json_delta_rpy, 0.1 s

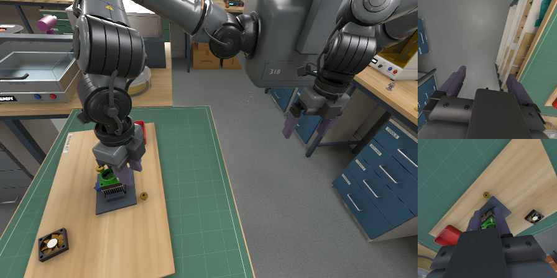R 367 -515 121, 1 0 -100, 90 -44 0, 32. L 315 -58 181, 0 0 -100, 0 -100 0, 94. Base. Camera 665 -399 520, -70 15 -70, 15 99 7

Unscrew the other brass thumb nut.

{"right": {"position": {"x": -5.7, "y": -9.8, "z": 0.9}, "rotation": {"roll": -0.1, "pitch": -0.2, "yaw": -11.4}}}
